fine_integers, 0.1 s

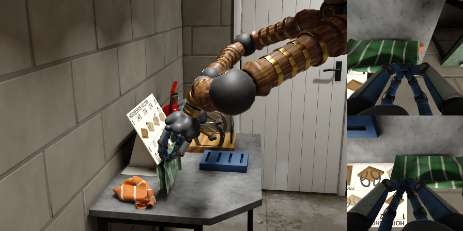R 680 -98 168, 47 0 -88, 62 71 33, 4, tips 0 -11 180, 11 -1 183, -2 13 182, -13 3 181. L 680 97 168, 47 0 -88, -63 70 -33, 6, tips 0 12 179, 10 2 179, 0 -14 179, -13 -3 179. Base. Camera 363 1432 682, 20 -94 -26, -98 -20 -3
67988,-9791,16815,10243,24723,2557,400,0,-1101,18005,1053,-141,18270,-194,1259,18202,-1269,263,18083,68010,9725,16841,-10284,24711,-2579,597,0,1189,17923,972,217,17897,47,-1368,17894,-1296,-317,17913,0,0,0

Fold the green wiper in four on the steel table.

67929,-9810,16779,10254,24730,2565,0,0,-307,17609,-544,-45,17565,7,-245,17401,29,-39,17385,67956,9733,16796,-10282,24716,-2571,0,0,489,17523,72,17,17397,47,-468,17394,-296,-17,17413,-15,7,1
